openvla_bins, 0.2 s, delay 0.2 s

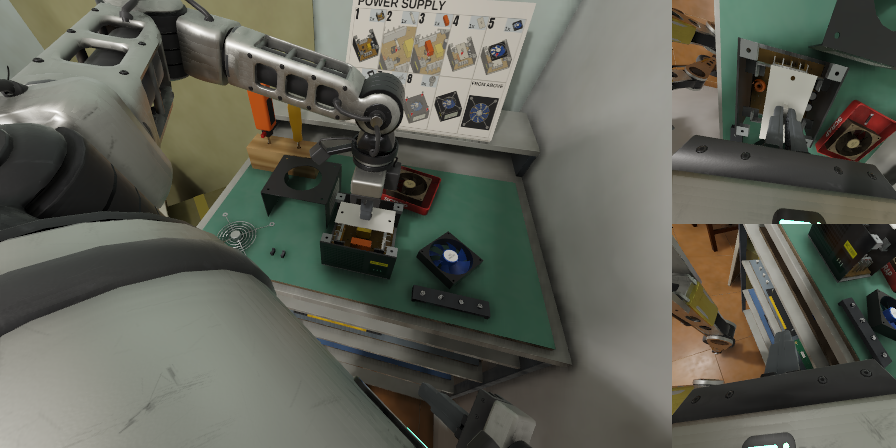R 142 258 403, -43 -10 90, 45 -88 12, 0. L 58 -25 508, 0 63 78, 24 -76 61, 5. Base. Head 44 51. Camera 505, 0 -63 -78

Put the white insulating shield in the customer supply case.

128 128 128 128 128 128 0 128 128 129 128 130 129 0 128 128 128 128 128
